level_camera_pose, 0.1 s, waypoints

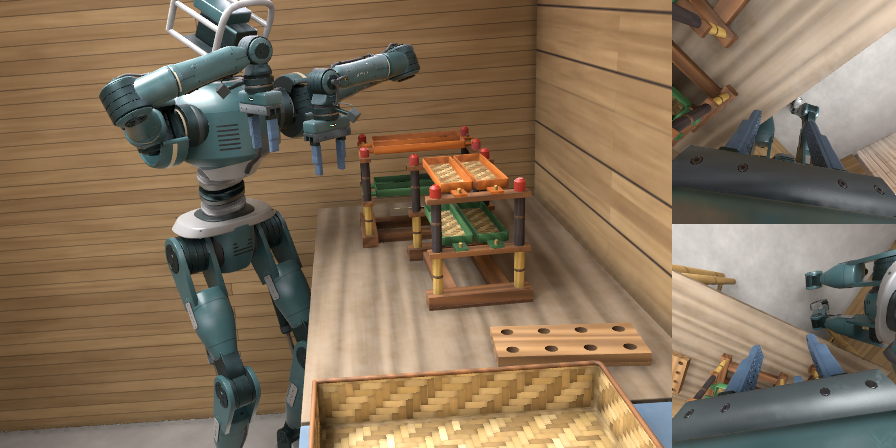R -184 314 1556, 0 100 0, -63 0 78, 59. L -45 405 1670, 0 100 0, -78 0 -63, 60. Base. Camera 1478, -2 31 95, 100 8 0
R454579639500600500437500578059 L489601668500600500422500437060 B500500500

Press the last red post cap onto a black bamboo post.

done
